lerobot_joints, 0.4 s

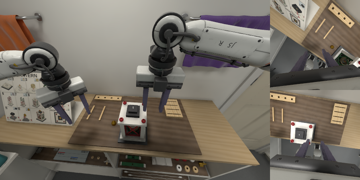R joints 104 21 -84 102 -75 98 -98, 398 -44 1084, 1 0 -100, 0 -100 0, 50. L joints 100 63 -89 120 -81 97 -77, 380 267 1025, -1 1 -100, 70 -71 -1, 65. Torso joints 397. Base. Head 4 40. Camera 155 6 1376, 76 6 -64, 8 -100 0
{"right_j1.pos": 104.2, "right_j2.pos": 21.4, "right_j3.pos": -84.1, "right_j4.pos": 101.9, "right_j5.pos": -75.2, "right_j6.pos": 97.7, "right_j7.pos": -97.7, "right_grip.pos": 39, "left_j1.pos": 100.1, "left_j2.pos": 62.6, "left_j3.pos": -89.5, "left_j4.pos": 120.2, "left_j5.pos": -80.9, "left_j6.pos": 96.6, "left_j7.pos": -77.4, "left_grip.pos": 51, "t1.pos": 397.5, "forward.pos": 0.0, "left.pos": 0.0, "turn_left.pos": 0.0, "pan.pos": 4.4, "tilt.pos": 40.1}

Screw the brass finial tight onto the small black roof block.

{"right_j1.pos": 104.9, "right_j2.pos": 42.7, "right_j3.pos": -81.9, "right_j4.pos": 117.4, "right_j5.pos": -71.8, "right_j6.pos": 100.8, "right_j7.pos": -102.6, "right_grip.pos": 39, "left_j1.pos": 93.3, "left_j2.pos": 47.2, "left_j3.pos": -94.8, "left_j4.pos": 111.6, "left_j5.pos": -88.8, "left_j6.pos": 87.2, "left_j7.pos": -32.8, "left_grip.pos": 36, "t1.pos": 397.5, "forward.pos": -0.1, "left.pos": 0.0, "turn_left.pos": 0.0, "pan.pos": 4.5, "tilt.pos": 40.1}
